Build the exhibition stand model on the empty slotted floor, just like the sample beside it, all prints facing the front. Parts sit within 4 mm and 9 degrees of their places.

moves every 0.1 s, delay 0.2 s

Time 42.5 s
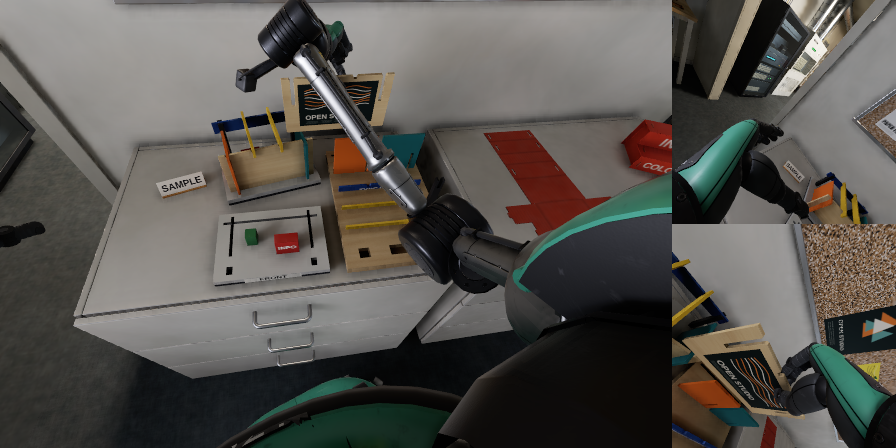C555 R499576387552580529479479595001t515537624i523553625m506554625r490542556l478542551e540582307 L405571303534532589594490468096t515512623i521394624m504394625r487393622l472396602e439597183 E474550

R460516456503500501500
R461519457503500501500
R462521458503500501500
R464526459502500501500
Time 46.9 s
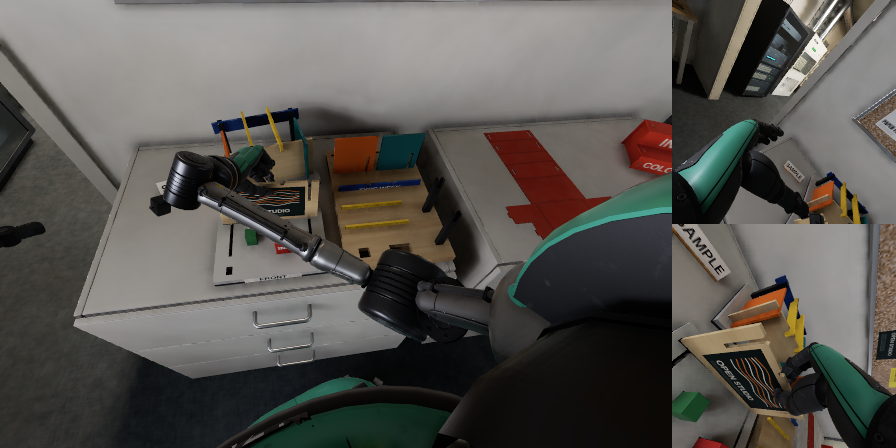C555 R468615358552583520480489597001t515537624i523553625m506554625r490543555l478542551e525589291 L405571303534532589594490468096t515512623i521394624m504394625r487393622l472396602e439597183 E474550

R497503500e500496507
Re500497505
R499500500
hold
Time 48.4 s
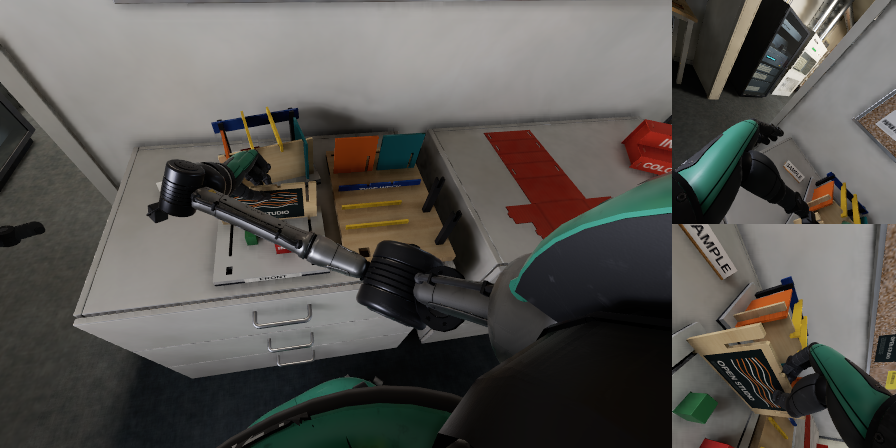C555 R466617357554581521480489597012t515532624i523559625m506559625r490543556l478542551e525588294 L405571303534532589594490468096t515512623i521394624m504394625r487393622l472396602e439597183 E474550

Rt500494500m500508500r500499507l500499503
Rl500500502
Rr500499505l500500502
R500498500t500502500i500498500m500498500r500500502
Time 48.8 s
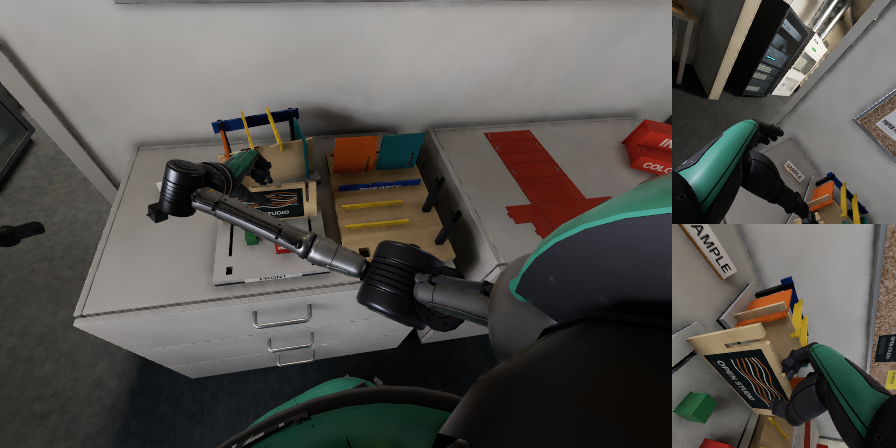C555 R466617357554581521480489597036t515521624i523572625m506572625r490541562l478540556e525588294 L405571303534532589594490468096t515512623i521394624m504394625r487393622l472396602e439597183 E474550

R500496500r500500501
R498492500i500499500l501500501
R496487500
R497480502
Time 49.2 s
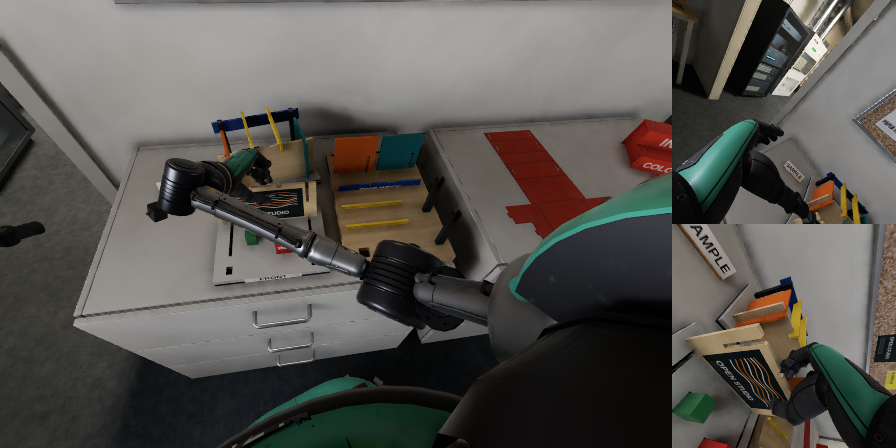C555 R466615357554581521480489597033t515523624i523570625m506571625r490540566l478540558e525587294 L405571303534532589594490468096t515512623i521394624m504394625r487393622l472396602e439597183 E474550

R501473507500500499500l500499501
R511471517500500498500
R526477529500500497500
R538484537499500496500
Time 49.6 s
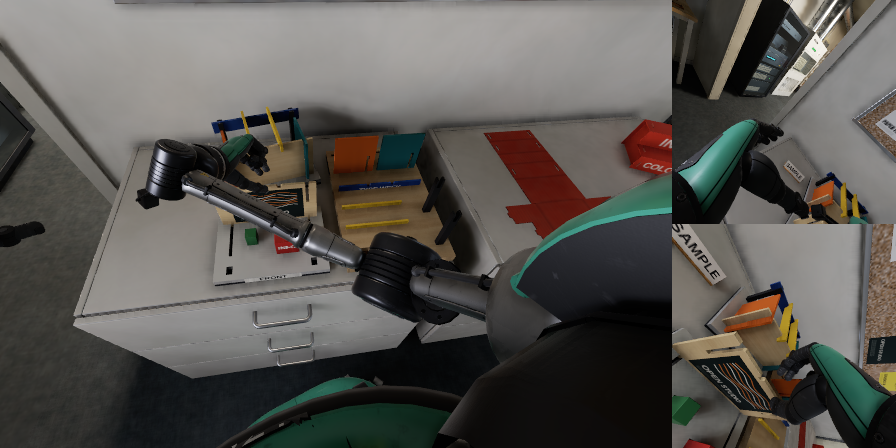C555 R467606360555581521480489597033t515523624i523571625m506570625r490540566l479539559e524585297 L405571303534532589594490468096t515512623i521394624m504394625r487393622l472396602e439597183 E474550

R543489540499499496500
R543490540500500496500
R543491540500500495500e526493518
R543492540500500495500e525491517
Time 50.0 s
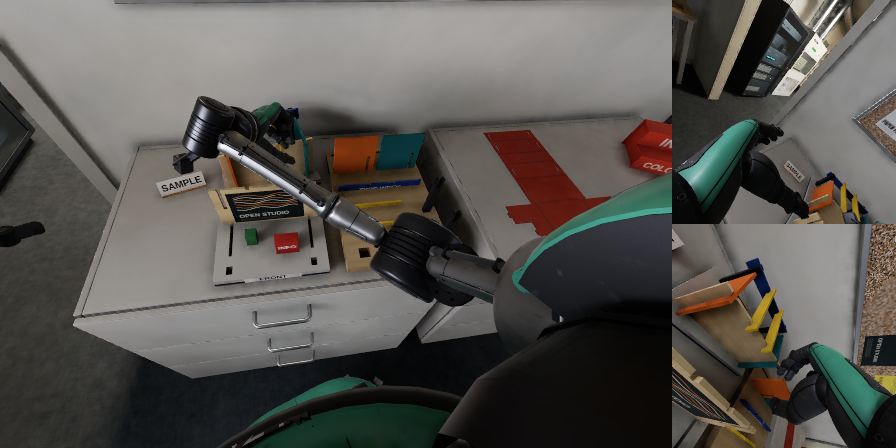C555 R482601376559578520479491597033t515523624i523571625m506570625r490540566l479539559e532584303 L405571303534532589594490468096t515512623i521394624m504394625r487393622l472396602e439597183 E474550

R544494541500500495500
R543500539500500496500
R542509535500500496500
R536518527500499497500
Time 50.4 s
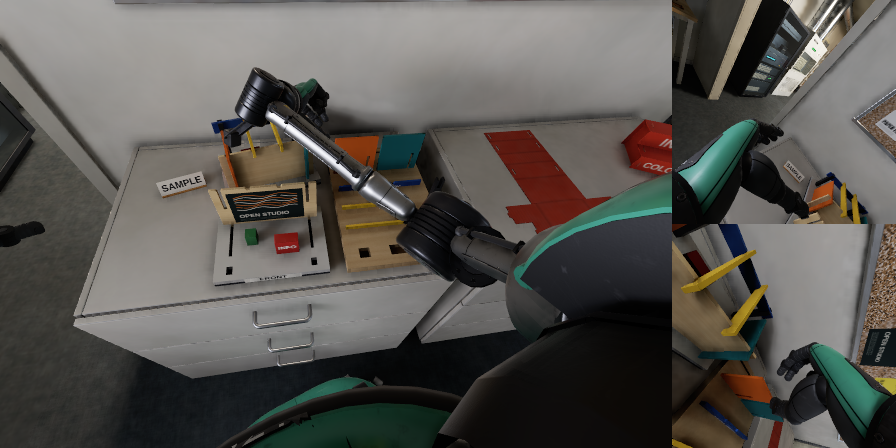C555 R500599392565574519479493597033t515523624i523571625m506570625r490540566l479539559e541580310 L405571303534532589594490468096t515512623i521394624m504394625r487393622l472396602e439597183 E474550

R524524515501499498500
R513521505
R505512500500500499500
R501503500
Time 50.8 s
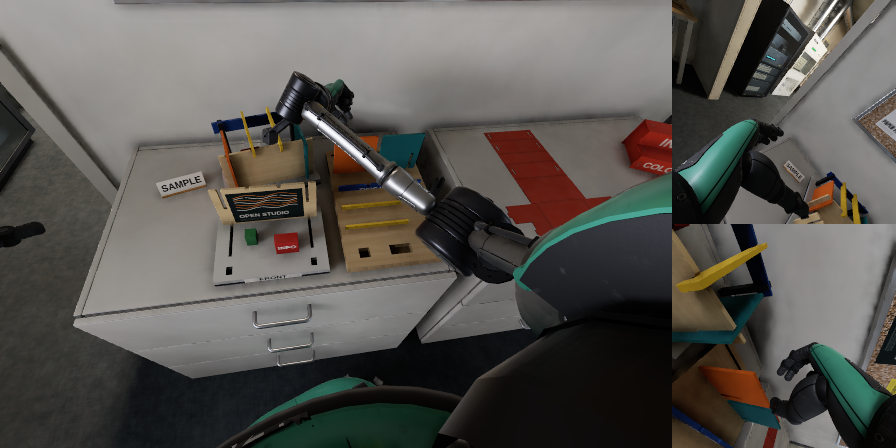C555 R510607400567572520478494597033t515523624i523571625m506570625r490540566l479539559e547581310 L405571303534532588594490468096t515512623i521394624m504394625r487393622l472396602e439597183 E474550

R499500500500500500500
hold
Rt500502500i500498500m500499500
R502506500t500505500i500495500m500496500
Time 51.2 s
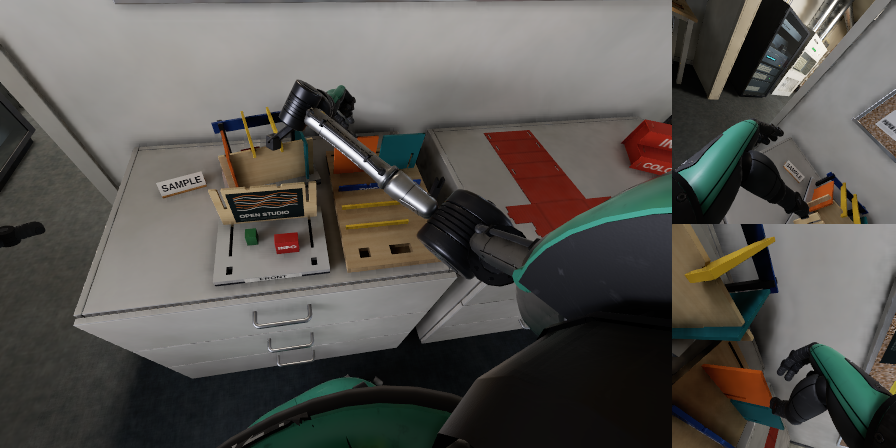C555 R511608400567571520478494597033t515523624i523571625m506570625r490540566l479539559e547581310 L405571303534532589594490468096t515512623i521394624m504394625r487393622l472396602e439597183 E474550

R505513501t500505500
R507519501501501500500t500505500i500495500m500496500
R508519501t500505500i500495500m500496500
R507518500t500504500i500495500m500496500
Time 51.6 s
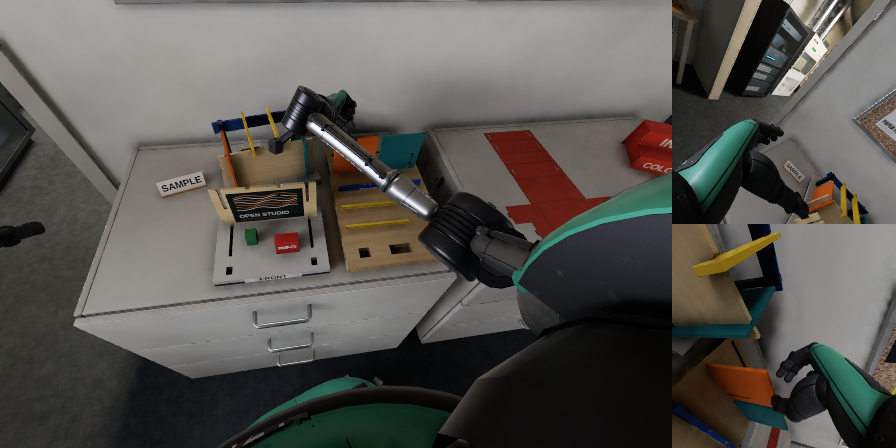C555 R512612400567571520478493597023t515528624i523566625m506566625r490540566l479539559e548582309 L405571303534532589594490468096t515512623i521394624m504394625r487393622l472396602e439597183 E474550

R506515501t500504500i500495500m500496500
R504509501t500504500i500495500m500496500
Rt500504500i500495500m500496500
Rt500505500i500495500m500496500
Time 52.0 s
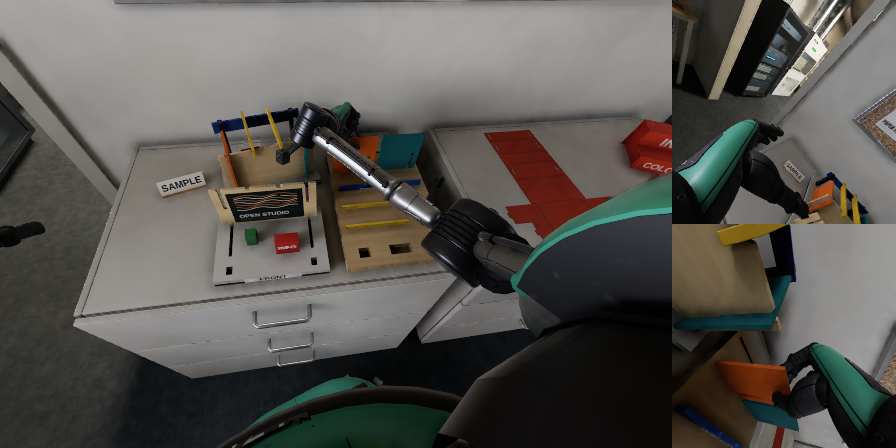C555 R515618400567571520478493597012t515533624i524559625m506562625r490540566l479539559e549583308 L405571303534532589594490468096t515512623i521394624m504394625r487393622l472396602e439597183 E474550

Rt500505500i500495500m500496500
Rt500505500i500495500m500496500
Rt500500499i500499500m500496501
Rt500500499m500496500
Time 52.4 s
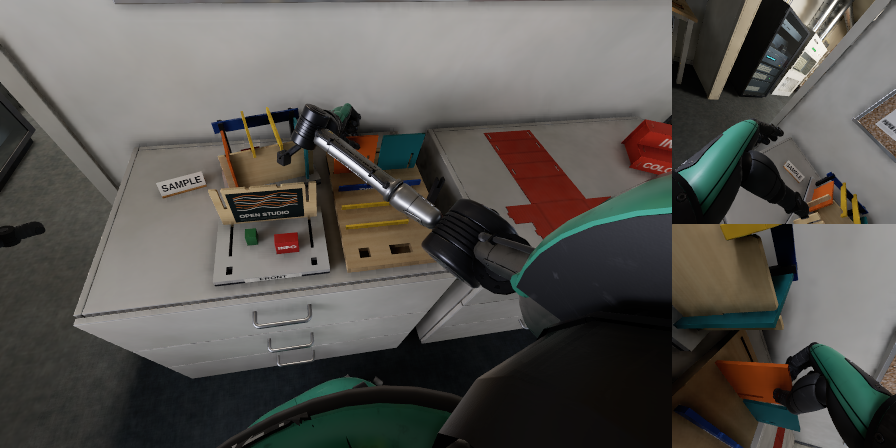C555 R515618401567571520478493597004t515537625i524555626m506557625r490540566l479539559e549583308 L405571303534532589594490468096t515512623i521394624m504394625r487393622l472396602e439597183 E474550

Rt500506498i499496498m500499499
Rt501513497i499494498m500499498r500500498l500500499
Rt501518495i498492497m500496497r500500497l501500497
Ri498491497m500494497
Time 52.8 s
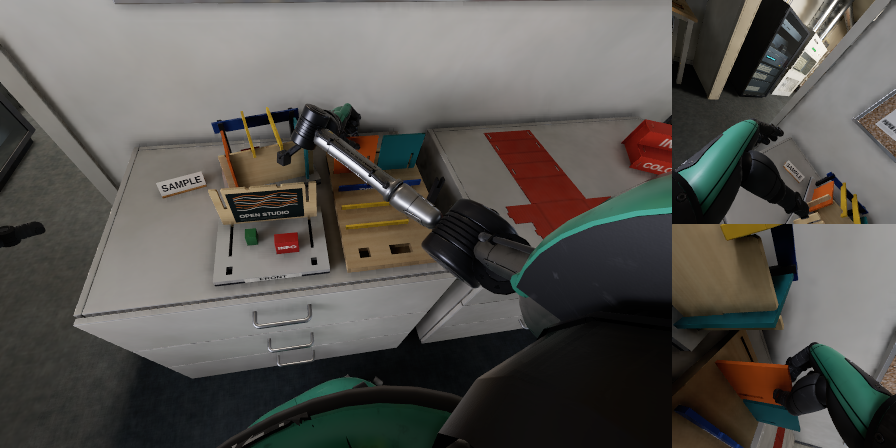C555 R515618401567571520478493597002t515537624i524554626m506556625r490540565l479539559e549583308 L405571303534532589594490468096t515512623i521394624m504394625r487393622l472396602e439597183 E474550

Ri498490497r500500497l501501497
Rr500500497l501501497
Ri498490496
Rr500500497l500500498
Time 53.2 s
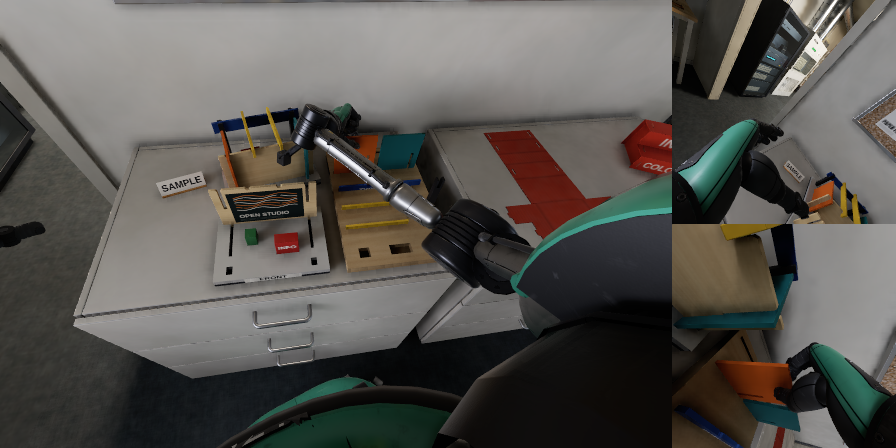C555 R515618401567571520478493597001t515539625i524554626m507556625r490540561l479540555e549583308 L405571303534532589594490468096t515512623i521394624m504394625r487393622l472396602e439597183 E474550

R500497499
R500490499t502515495r500501497l500500498
R500480499500498500500
R500472499500493500500
R500467498500488500500r499501499l500501499e522497502
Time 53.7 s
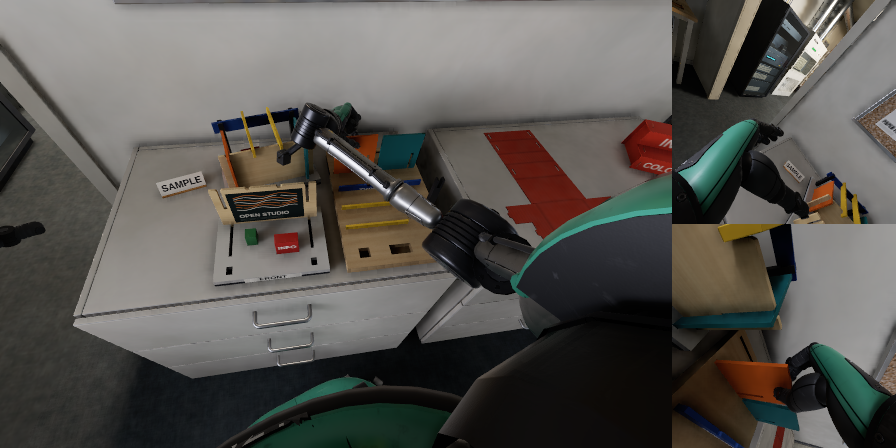C555 R515616400567571520478493597001t516539625i525554626m507556625r490541558l479540553e550583308 L405571303534532589594490468096t515512623i521394624m504394625r487393622l472396602e439597183 E474550

R500462496500484500500
R499460493500481500500
R498462490500480500500t502516494r500501499l500501499
R496465487500479500500
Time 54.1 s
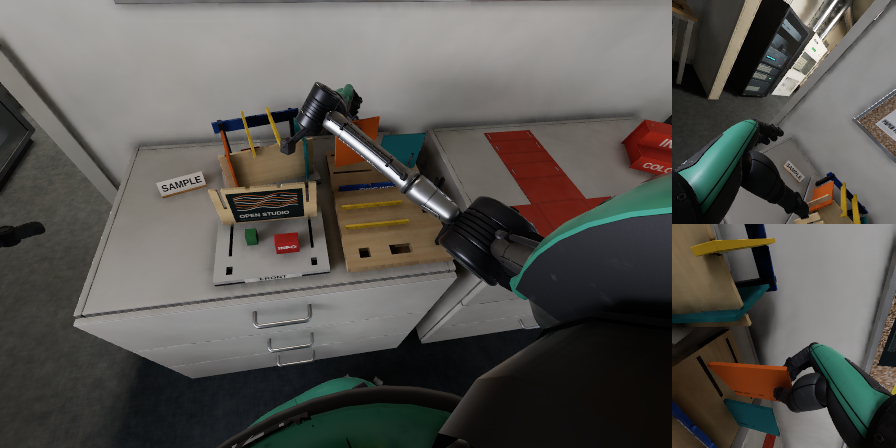C555 R514602400562571532462493592001t515538625i525554626m507556625r490542557l479541552e560582308 L405571303534532589594490468096t515512623i521394624m504394625r487393622l472396602e439597183 E474550

R494468484500479500500
R492473480500479500500
R491478477500480500500
R490481475500480500500
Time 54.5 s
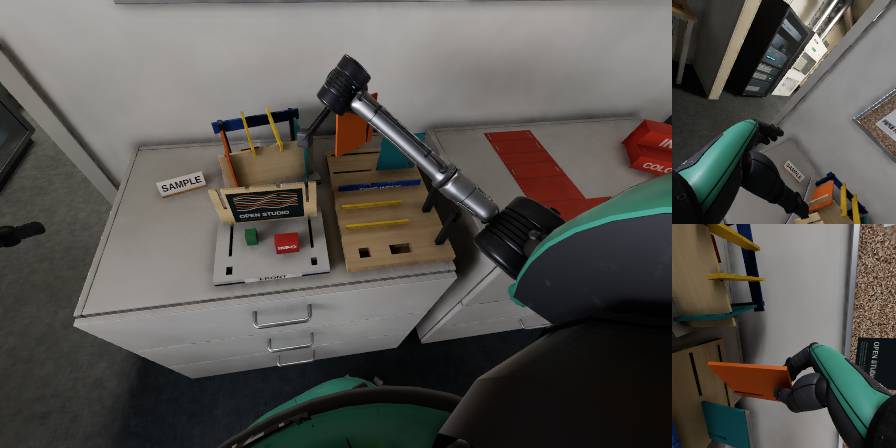C555 R512589395551571548437493577001t515539625i525554626m507556625r490542556l478542551e571580307 L405571303534532589594490468096t515512623i521394624m504394625r487393622l472396602e439597183 E474550

R489484474499480500500
R488487473499480500500
R488490472499480500500
R488492471500479500500
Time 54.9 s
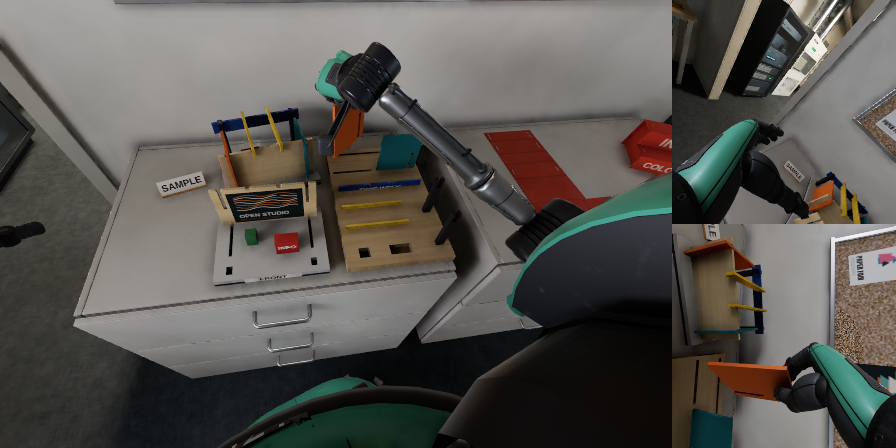C555 R508582385535571560418493557001t515539625i525554626m507556625r490542556l478542551e580577304 L405571303534532589594490468096t515512623i521394624m504394625r487393622l472396602e439597183 E474550

R488493471500479500500
R488494471500480500500
R487496470499480500500
R486497469499479500500
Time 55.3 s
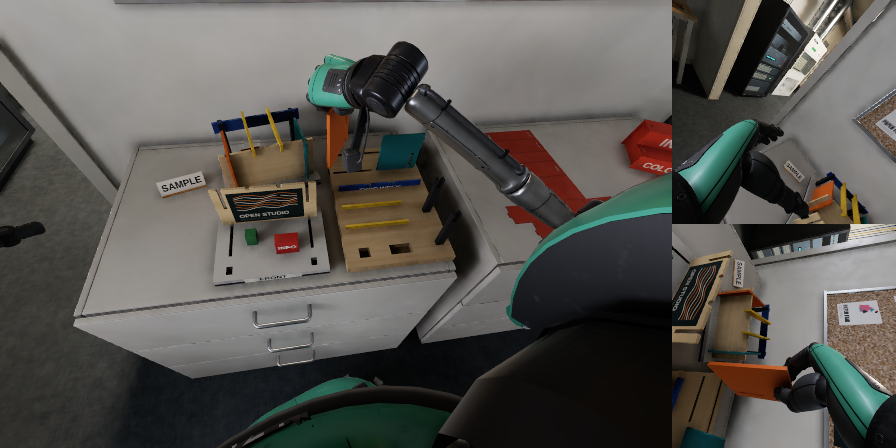C555 R502578374517571568405493531001t515539625i525554626m507556625r490542556l478542551e589574301 L405571303534532589594490468096t515512623i521394624m504394625r487393622l472396602e439597183 E474550

R486498468499479500500
R486499467500480501500
R485502466500480501500
R486507470500482500500
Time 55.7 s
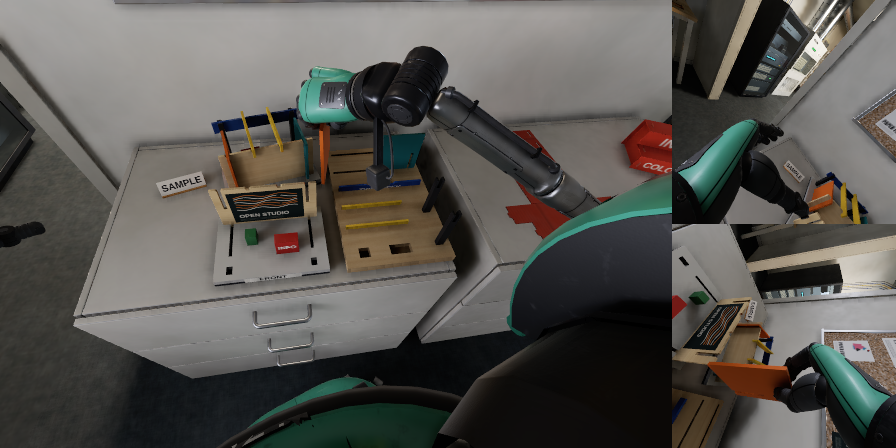C555 R497577363500571570400493506001t515539625i525554626m507556625r490542556l478542551e594570300 L405571303534532589594490468096t515512623i521394624m504394625r487393622l472396602e439597183 E474550

R490513480499486500500
R495515490499491500500t503516495
hold
R500503500
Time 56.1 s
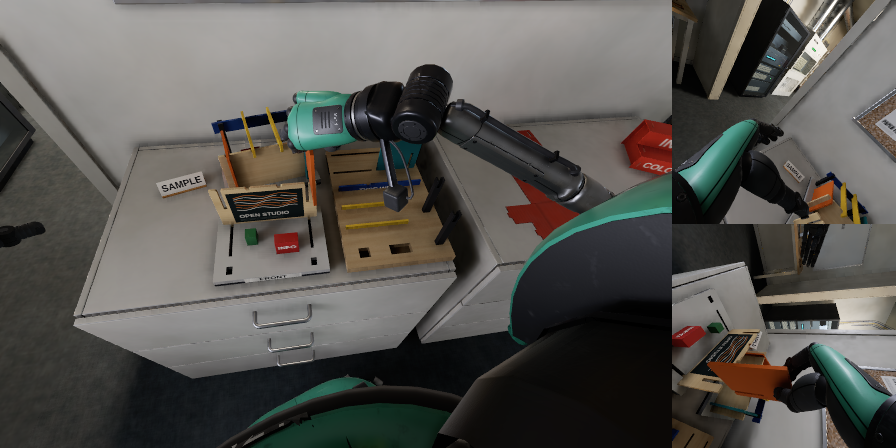C555 R491581351482571568402493481001t515539625i525554626m507556625r490542556l478542551e600566298 L405571303534532589594490468096t515512623i521394624m504394625r487393622l472396602e439597183 E474550

hold
hold
R499502501500503501500
R499506502499507501500
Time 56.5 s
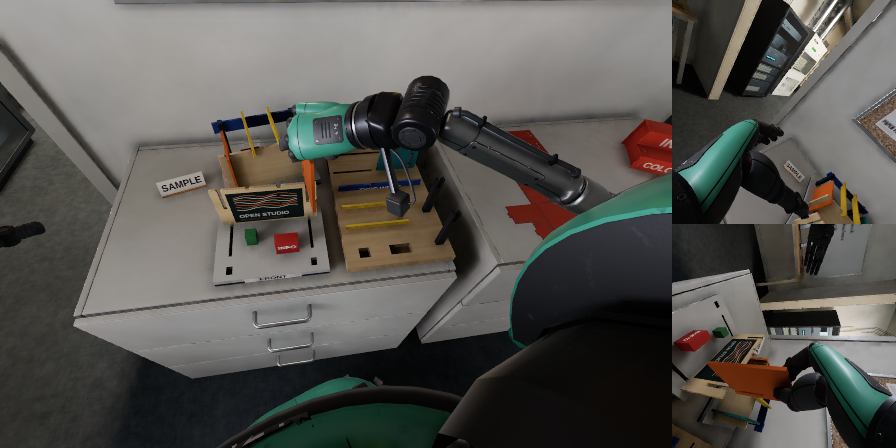C555 R490582350480572567403493479001t516539625i525554626m507556625r490542556l478542551e600566297 L405571303534532589594490468096t515512623i521394624m504394625r487393622l472396602e439597183 E474550

R498513502499507501500
R499520502499505501500
R499525501
R500526500500501500500
